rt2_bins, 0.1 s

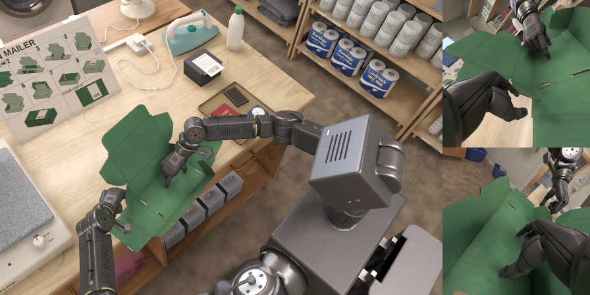R 519 10 873, 1 1 -100, 2 100 1, 49, tips 12 -3 104, 12 80 105, 5 36 62, -8 34 56, -18 33 50. L 564 199 902, 14 -19 -97, -56 79 -24, 16, tips 13 -19 105, 13 -59 106, 5 -37 62, -8 -34 56, -18 -33 50. Base. Camera 80 405 1945, 32 -46 -83, -74 -66 9

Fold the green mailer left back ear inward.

0 128 128 128 128 128 128 148 128 128 128 128 128 128 128 128 128 128 128 128 128 128 128 131 117 127 128 128 132 203 128 128 128 128 128 128 128 128 128 128 128 128 128 128 128 128 128 128
